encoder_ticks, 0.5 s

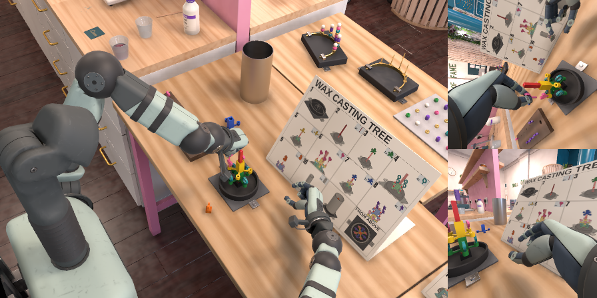R joints 75 30 90 70 7 -24 -53, 618 20 76, -16 84 -52, 86 37 34, 16, tips 13 19 104, 13 59 105, 6 37 62, -9 34 55. L joints 151 5 38 113 55 -6 -3, 508 159 170, -1 35 -94, -100 -5 -1, 0, tips 12 -33 105, 13 -46 106, 6 -37 54, -8 -35 49. Torso joints 683. Base. Camera 65 -477 1093, 36 54 -76, 84 -54 1
2905,2388,3073,2844,2124,1777,1443,16,13,19,104,13,59,105,6,37,62,-9,34,55,3764,2107,2482,3332,2672,1976,2012,0,12,-33,105,13,-46,106,6,-37,54,-8,-35,49,683,0,0,2048

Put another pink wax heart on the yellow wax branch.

2905,2388,3074,2845,2124,1778,1443,16,13,19,104,13,59,105,6,37,62,-9,34,55,3648,2036,2453,3190,2637,1989,1994,0,13,-41,102,15,-37,103,5,-37,54,-8,-35,49,683,0,0,2048
